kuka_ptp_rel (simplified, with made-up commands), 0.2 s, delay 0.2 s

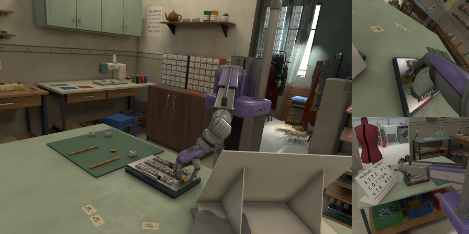R joints -32 79 224 -37 -69 81, 729 313 47, -1 -1 -100, 79 -61 0, 26, tips 14 26 122, 23 68 123, 6 66 123, -8 28 65, -17 31 57. Torso joints 668. Base. Camera 1357 857 518, -68 -68 -27, -72 69 8

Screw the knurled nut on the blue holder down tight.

PTP_REL {A1 3.48, A2 -0.28, A3 -13.6, A4 16.12, A5 9.39, A6 -31.23}
GRIP(29.1)
SET_ring({ring_x 0.0, ring_y 0.0, ring_z 1.1})
